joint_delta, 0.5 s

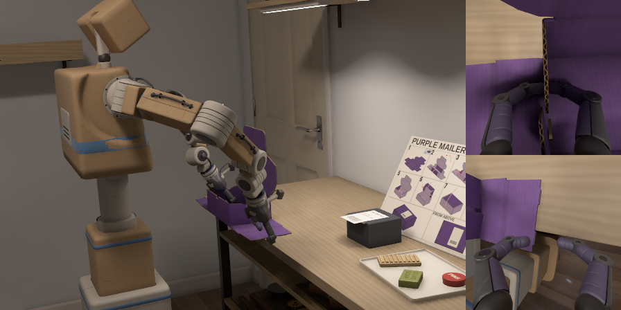R joints 74 64 -113 104 -26 -7 -151, 378 -313 860, 30 38 -87, 8 -92 -37, 40, tips 0 -28 130, 0 28 130. L joints 75 8 -116 87 -49 -45 -109, 450 100 842, 54 -3 -84, -4 -100 1, 0, tips 0 10 128, 0 -5 128. Torso joints 586. Base. Camera -341 -1933 1458, 36 91 -19, 93 -37 -6

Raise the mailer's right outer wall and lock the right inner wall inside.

R451522485447554567443500t500500500i500500500 L487497480487529487485500t500488494i500518489 B500500500
